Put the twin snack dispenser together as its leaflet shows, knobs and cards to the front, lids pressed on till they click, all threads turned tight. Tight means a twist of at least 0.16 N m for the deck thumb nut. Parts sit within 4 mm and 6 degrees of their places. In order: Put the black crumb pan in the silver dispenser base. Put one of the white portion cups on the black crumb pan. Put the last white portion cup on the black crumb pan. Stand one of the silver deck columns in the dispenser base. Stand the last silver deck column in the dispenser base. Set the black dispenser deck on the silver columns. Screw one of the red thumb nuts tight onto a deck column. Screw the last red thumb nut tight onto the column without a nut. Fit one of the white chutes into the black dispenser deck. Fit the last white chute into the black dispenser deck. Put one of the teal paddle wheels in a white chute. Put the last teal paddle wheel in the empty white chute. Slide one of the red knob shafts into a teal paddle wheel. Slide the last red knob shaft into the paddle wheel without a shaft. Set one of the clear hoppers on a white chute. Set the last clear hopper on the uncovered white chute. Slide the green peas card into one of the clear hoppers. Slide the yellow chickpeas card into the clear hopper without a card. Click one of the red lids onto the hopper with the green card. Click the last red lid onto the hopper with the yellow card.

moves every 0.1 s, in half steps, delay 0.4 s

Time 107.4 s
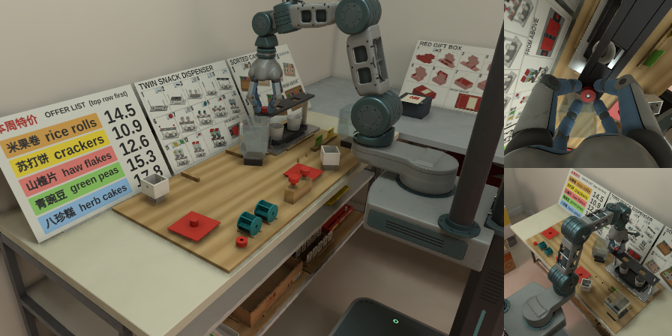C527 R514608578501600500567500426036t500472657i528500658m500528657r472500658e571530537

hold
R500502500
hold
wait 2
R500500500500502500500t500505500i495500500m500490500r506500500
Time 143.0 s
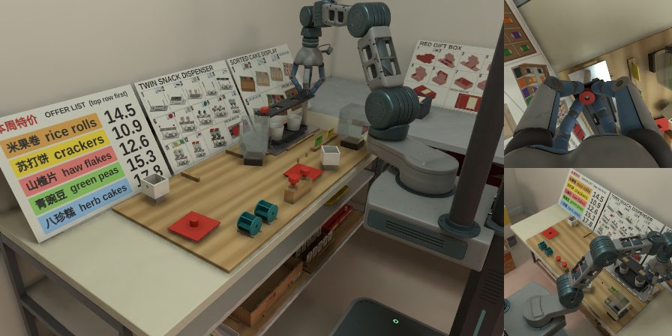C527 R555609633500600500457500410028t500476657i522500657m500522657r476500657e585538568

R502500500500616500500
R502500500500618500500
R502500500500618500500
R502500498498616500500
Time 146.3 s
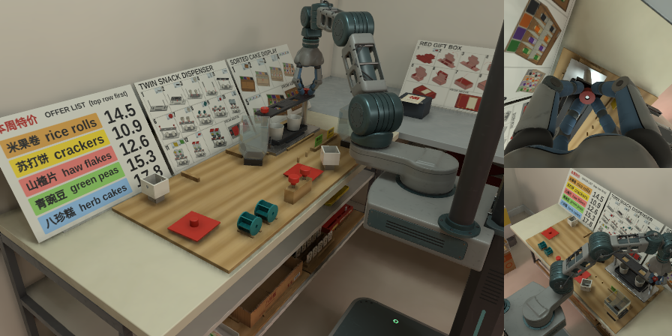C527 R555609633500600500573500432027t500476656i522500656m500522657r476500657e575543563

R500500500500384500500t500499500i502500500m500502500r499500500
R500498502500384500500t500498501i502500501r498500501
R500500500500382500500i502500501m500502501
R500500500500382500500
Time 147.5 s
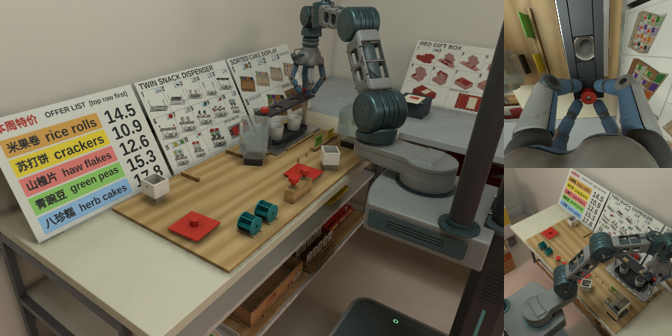C527 R555609633500600499473501596036t500472657i528500657m500528658r472500657e579540566

R500500500500384500500
R500498500500384500500
R500498500500384500500
R500500500500384500500e506498499
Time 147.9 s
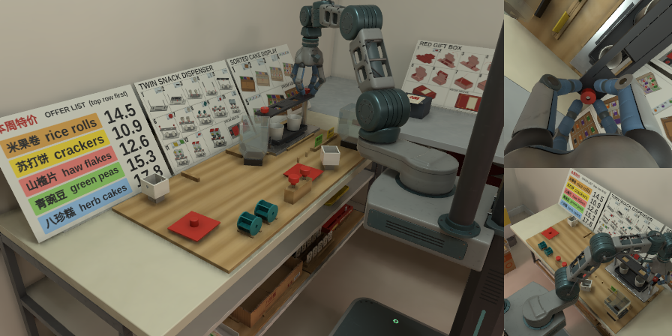C527 R555608633500600500409500542036t500472657i528500657m500528658r472500657e581539566

R500500500500382500500
R500500500500382500500
R502500500500384500500
R500500498500384500500
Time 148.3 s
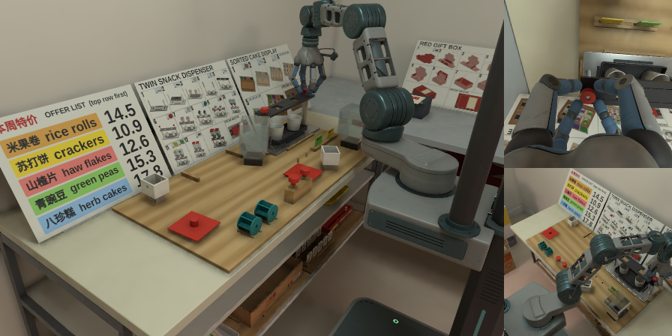C527 R555608633500600500409500458036t500472657i528500657m500528658r472500657e583538567

R498498498500384500500
R500498500500390500500
R502498502500430500500
R500500500
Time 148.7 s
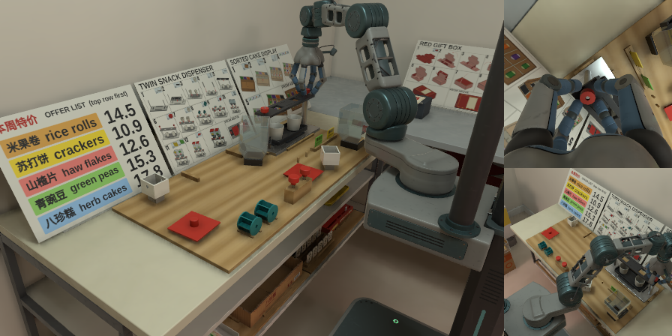C527 R555608633500600500473500404037t500472657i528500657m500528658r472500657e586538568

hold
hold
Rt500506500i494500500m500495500r505500500
R500500500500512502500t500510500i490500500
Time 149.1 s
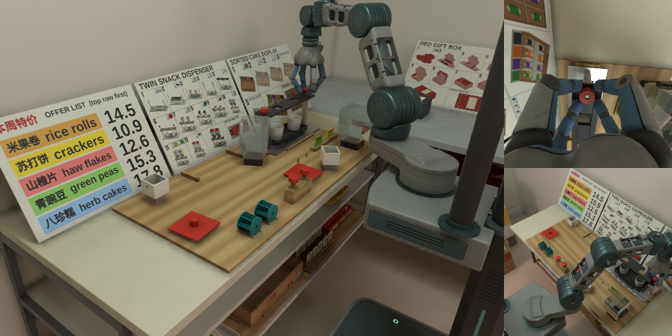C527 R555608633501600500525500403036t500472657i528500657m500528658r472500657e587538569

R500500500500552500500t500505500i495500500m500494500r505500500
R500500500500592500500t500499500i495500500m500494500r505500500
R500500500500612500500t500498500i497500500m500495500r505500500
R500500500500616500500t500504498i496500498m500496498r503500498
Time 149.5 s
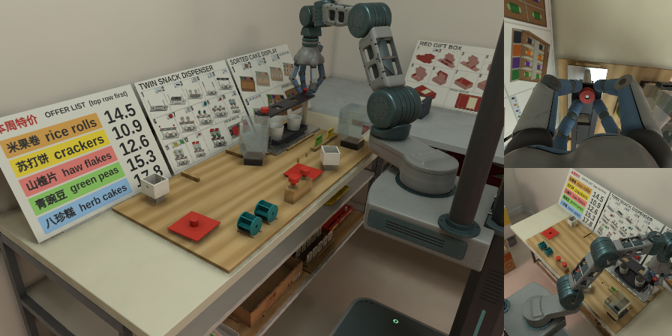C527 R555608633500600500522500402029t500477658i524500657m500525658r475500657e587538569

R500500500500618500500t500511496i487500494m500488494r512500494
R500500500500618500500t500516493i479500488m500480488r521500488
R500498500500618500500t500516492i476500486m500477486r523500487
R500498500500618500500i477500487
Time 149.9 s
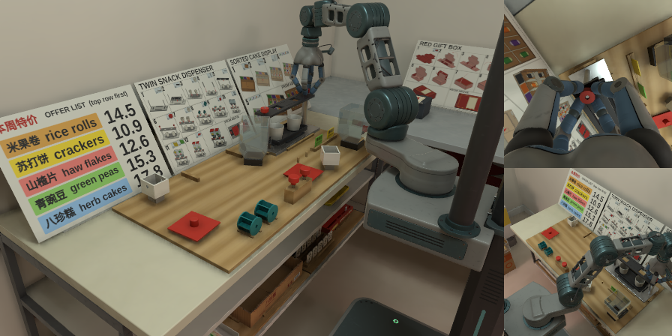C527 R555608633500600500449500414024t500477658i521500658m500521658r478500658e585538568

R502498500500616500500
R502498500500616500500m500478488
R502498500500618500500
R502498500500618500500e483508494
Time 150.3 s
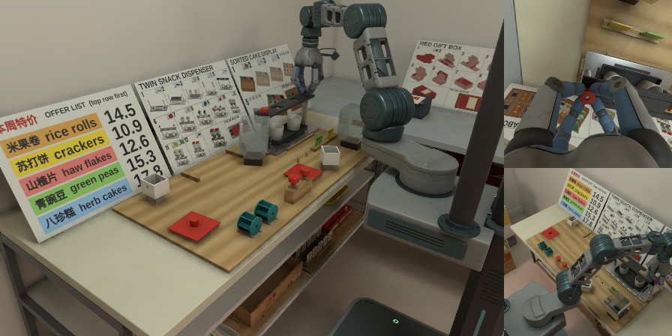C527 R555609633500600500401500484020t500480657i519500657m500519657r479500657e583538567

R502498498500616500500
R502498498500616500500
R502498498500618500500
R502498498500618500500
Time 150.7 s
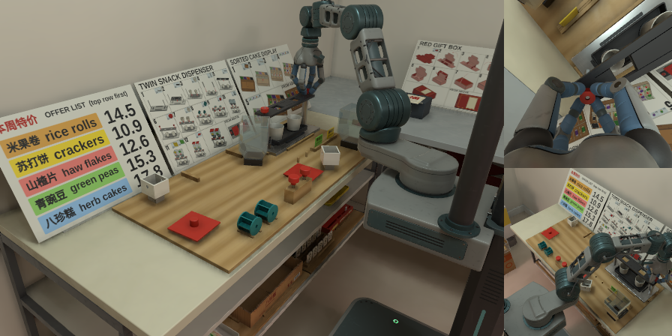C527 R554609633500600500423500564020t500480656i519500657m500519657r479500657e580539566

R502498498500616500500
R502498498500616500500
R503498497500618502500
R503498497500618502500
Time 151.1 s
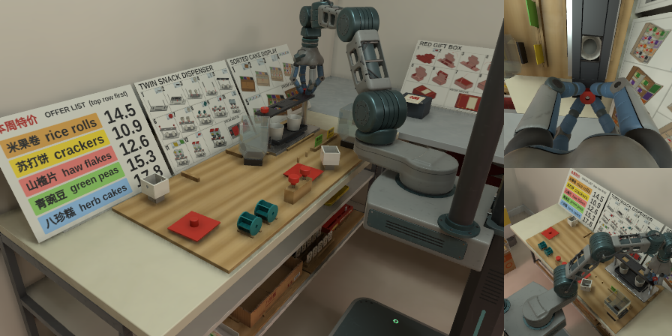C527 R554609633500600500499500600020t500480656i519500657m500519657r480500657e578541565

R503498497498616500500
R503498497498616500500i478501487m500478487r521501488
R503498497500616500500i477501487r521501488
R501498496500616500500i478501487r521501488
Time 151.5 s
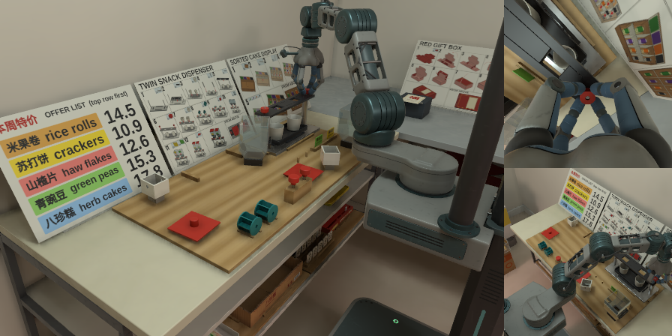C527 R555609634499600500575500566020t500480656i519500657m500519657r480500656e577542564

R501498496500618500500i478501487r521501489
R501498496500618500500i478501487r521501489
R500498498500616500500i478502487r521502489
R500498498500608500500i478502487r521502489
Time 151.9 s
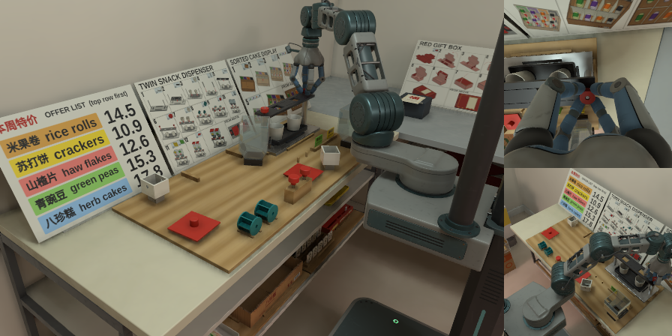C527 R555609634500600500599500486020t500480657i519500657m500519657r480500656e576543564

R500498498500568500500i478502488r522502489
R500498498500526500500i478502488r522502489
Ri478502487m500479488r522502488
Ri478502487r522502488
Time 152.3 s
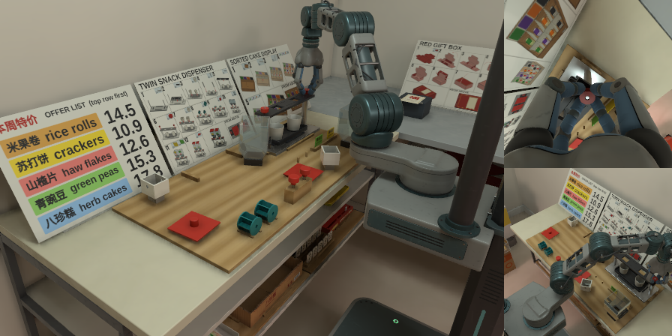C527 R555609633500600501555501417020t500480657i519500657m500519657r479500657e575544563

Rt500512495i483501491m500484492r517501492
Rt500504498i494501497m500494497r506501497
R500498500500490500500t500499500i501500500m500501500r499500500
R500498500500450500500t500497500i503500500m500503500r497500500
R500498500500408500500t500495500i505500500m500505500r495500500
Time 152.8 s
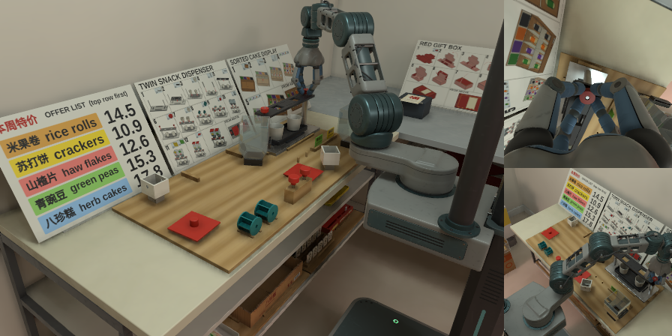C527 R555609633500600501545501411020t500480657i519500657m500519657r479500657e575544563

R498498500500386500500t500494500i508500500m500507500r494500500
R500500500500382500500i506500500r496500500
R500500500500382500500
R500498500500384500500
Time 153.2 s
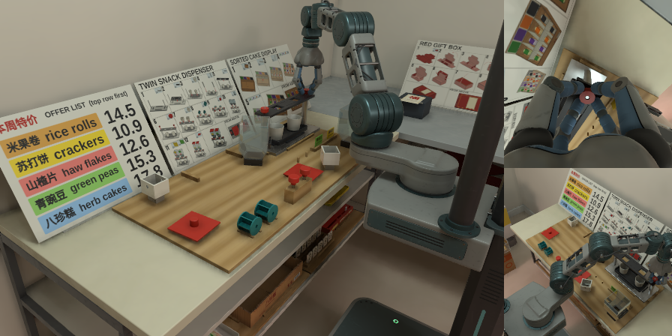C527 R555608633500600501573501432027t500476657i522500657m500522657r476500657e575543564

R500500500500384500500e500500500
R500500500500382500500
R500500500500382500500
R502500500500384500500
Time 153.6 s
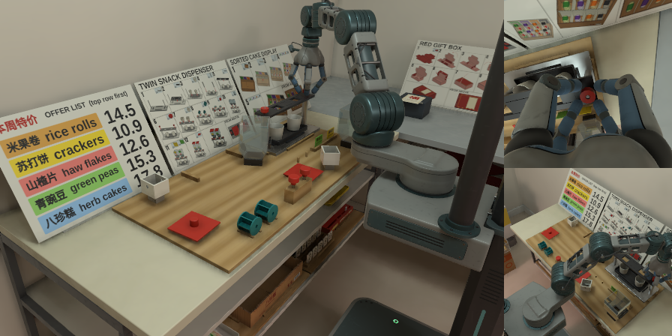C527 R555608633499600500599500512037t500472657i528500657m500528657r472500657e577542564

R500500500500384500500
R498498500500382500500
R500498500500382500500
R502500500500384500500
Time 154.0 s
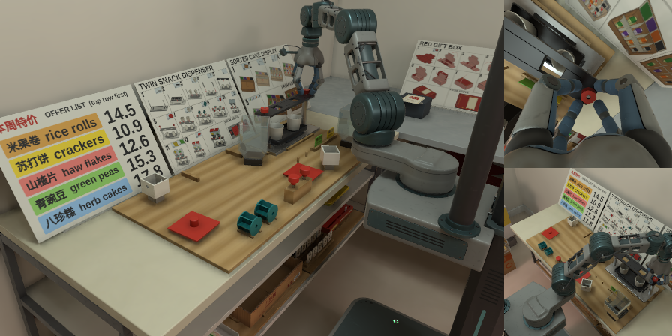C527 R555608633499600500556500583037t500472657i528500657m500528657r472500657e577541565

R500500500500384500500
R500500500500384500500
R500498500500382500500
R500498500500382500500
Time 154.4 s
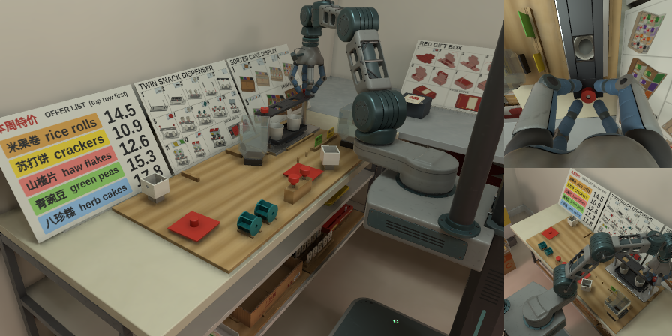C527 R555608633500600500473500596037t500472657i528500657m500528657r472500657e579540565

R500500500500384500500
R500500500500384500500
R500498500500384500500
R500498498500382500500
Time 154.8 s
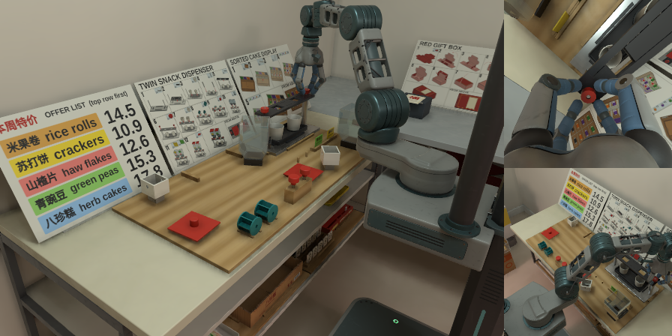C527 R555608633500600500409500541037t500472657i528500657m500528657r472500657e581539566

R500500498500382500500
R500500500502384500500
R500500500502384500500
R500500500500384500500
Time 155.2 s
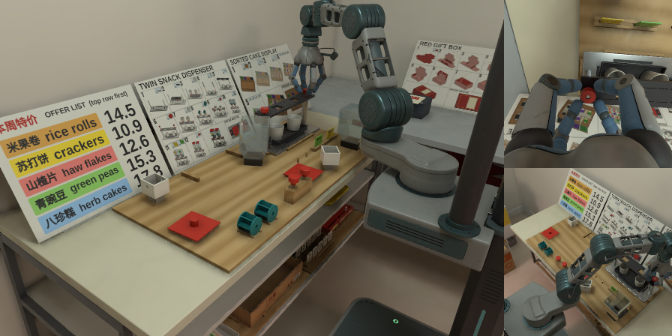C527 R555608633500600499409500458037t500472657i528500657m500528657r472500657e583538567

R500498500500382500500
R500498500500390500500
R500498500500432500500
R500500500500474500500
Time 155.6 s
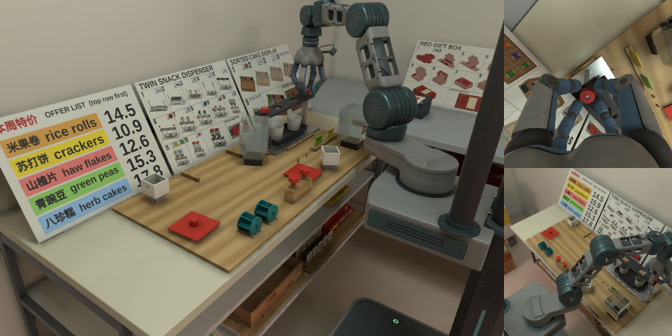C527 R555608633500600500473500404037t500472657i528500657m500528657r472500657e586537568

hold
hold
R500500500500504500500t500505500i495500500m500495500r505500500
R500500500500514500500t500502500i499500500m500499500r502500500
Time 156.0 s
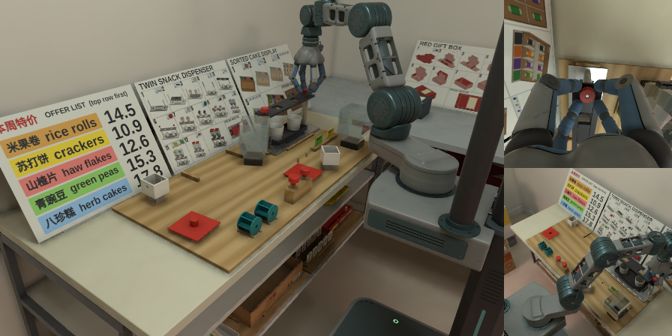C527 R555608633500600500526500403037t500472657i528500657m500528657r472500657e587537569

R500500500500552500500t500505498i491500497m500491497r509500497
R500500500500592500500t500504500i496500500m500496500r504500500
R500500500500612500500t500503501i497500501
R500500500500616500500i499500502m500499502r497500502
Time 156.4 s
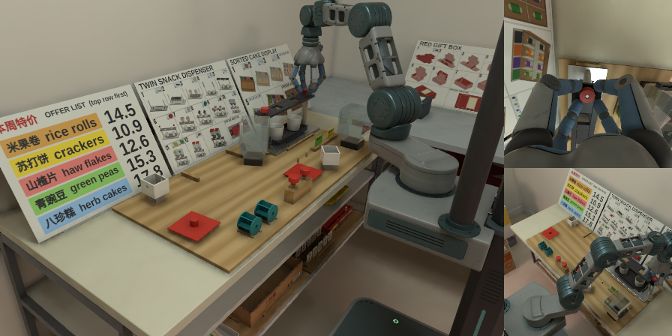C527 R555608633500600500522500402032t500475657i525500657m500526657r475500657e587537569

R500500500500618500500t500498501i497500501m500497501r497500501
R500500500500618500500t500502499i498500499m500498499r503500499
R500500500500618500500t500508496i489500494m500489494r514500494
R500500500500616500500t500514493i481500489m500481489r522500489
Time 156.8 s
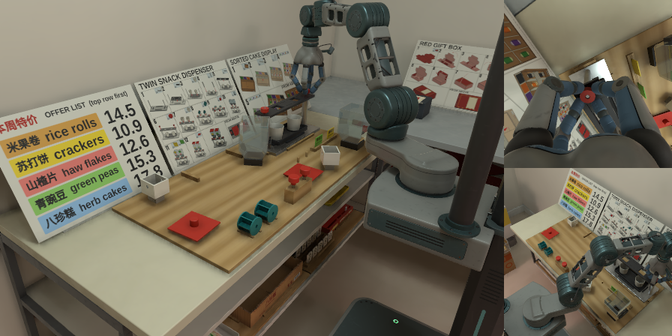C527 R555608633500600500449500414026t500477658i522500657m500522657r477500658e585538568

R500500500500616500500t500515492i478500487m500478487r524500487e481508494
R500498500500618500500t500514493i479500488
R502498500500618500500t500513494r522500488
R502498500500616500500
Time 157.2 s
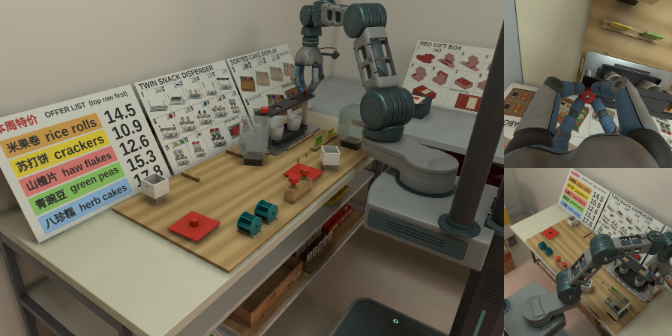C527 R555608633500600500401500483021t500480656i519500656m500520656r479500657e583538567

R502498500500616500500
R502498500500618500500
R502498500500618500500
R502498500500616500500
